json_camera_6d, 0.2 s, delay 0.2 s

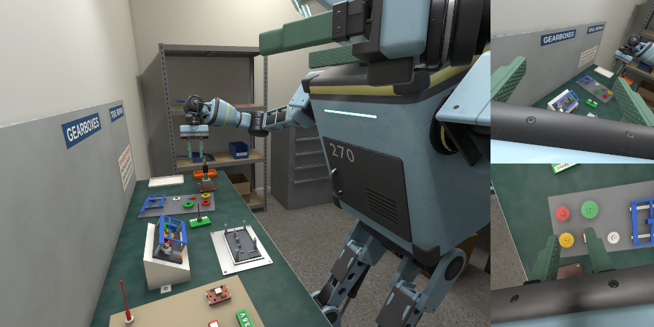R -200 -31 968, 7 99 -9, -97 5 -23, 33. L 62 -129 279, -79 -10 60, 61 -20 77, 110. Base. Camera 460, -2 -95 -30
{"right": {"position": [-0.200, -0.031, 0.968], "rotation": [0.221, -0.106, -0.969, -0.973, 0.050, -0.227], "gripper": 0.033}, "left": {"position": [0.062, -0.129, 0.279], "rotation": [-0.044, -0.975, -0.217, 0.611, -0.198, 0.767], "gripper": 0.110}, "base": [0.000, 0.000, 0.000]}

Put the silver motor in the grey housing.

{"right": {"position": [-0.228, 0.040, 1.013], "rotation": [0.229, 0.208, -0.951, -0.968, 0.156, -0.199], "gripper": 0.020}, "left": {"position": [0.063, -0.130, 0.279], "rotation": [-0.042, -0.975, -0.217, 0.611, -0.197, 0.767], "gripper": 0.110}, "base": [0.000, 0.000, 0.000]}
